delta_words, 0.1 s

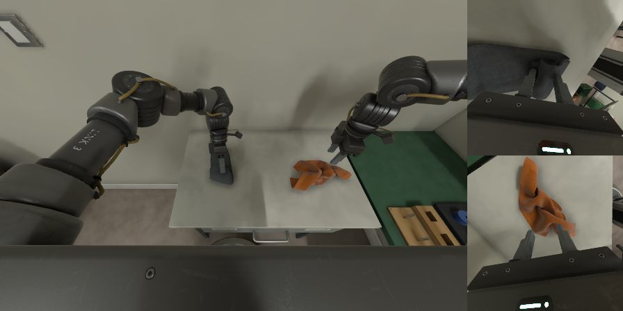R 367 470 330, 0 100 0, -17 0 -98, 44. L -48 582 345, 7 87 -50, 12 -50 -86, 36. Base. Head 0 55. Camera 1422, 0 82 57, 100 0 0

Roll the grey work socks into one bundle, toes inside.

R right 0 L up 2 away 1 tipaway 1
